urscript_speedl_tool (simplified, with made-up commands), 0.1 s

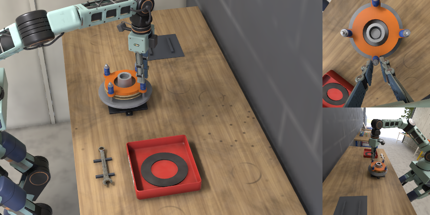R -73 1087 1523, -1 100 0, 31 0 95, 22. Base. Camera 1231, 0 63 78, 100 1 0

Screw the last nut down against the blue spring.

speedl(in_tool([0.001, 0.003, 0.003, 0.00, 0.00, 0.00]), a=5)
rq_move(239)
set_base([0.000, 0.000, 0.00])
